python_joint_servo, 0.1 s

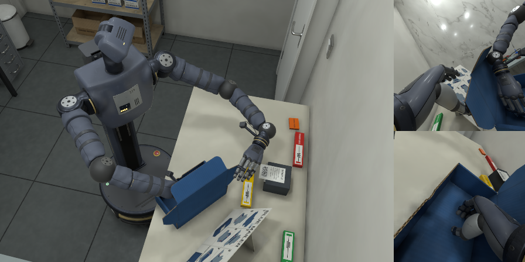R joints 94 10 -124 68 -38 42 122, 551 32 18, -8 -8 -99, 0 100 -8, 31, tips 16 24 125, 21 70 125, 4 69 124, -13 72 122, -27 74 109. L joints 59 42 -46 66 -43 59 114, 657 182 218, 17 -71 -69, -36 60 -71, 90, tips 15 6 125, 21 -99 125, 4 -99 125, -12 -100 121, -28 -99 105. Torso joints 694. Base. Camera 1076 -374 1437, -46 37 -81, 61 79 1
right.servo_j([1.635, 0.170, -2.160, 1.186, -0.667, 0.727, 2.131])
right.gripper.move(0.031)
right.move_thumb(0.016, 0.024, 0.125)
right.move_index(0.021, 0.070, 0.125)
right.move_middle(0.004, 0.069, 0.124)
right.move_ring(-0.013, 0.072, 0.122)
right.move_little(-0.027, 0.074, 0.109)
left.servo_j([1.033, 0.742, -0.810, 1.154, -0.755, 1.021, 1.983])
left.gripper.move(0.090)
left.move_thumb(0.015, 0.006, 0.125)
left.move_index(0.021, -0.099, 0.125)
left.move_middle(0.004, -0.099, 0.125)
left.move_ring(-0.012, -0.100, 0.121)
left.move_little(-0.028, -0.099, 0.105)
torso.move(0.694)
base.move(0.000, 0.000, 0.000)

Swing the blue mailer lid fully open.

right.servo_j([1.577, 0.159, -2.124, 1.126, -0.715, 0.749, 2.125])
right.gripper.move(0.033)
right.move_thumb(0.015, 0.023, 0.125)
right.move_index(0.021, 0.071, 0.125)
right.move_middle(0.004, 0.071, 0.126)
left.servo_j([0.952, 0.811, -0.788, 1.321, -0.742, 0.938, 1.992])
left.move_thumb(0.015, 0.005, 0.124)
left.move_middle(0.004, -0.100, 0.125)
left.move_little(-0.028, -0.100, 0.105)
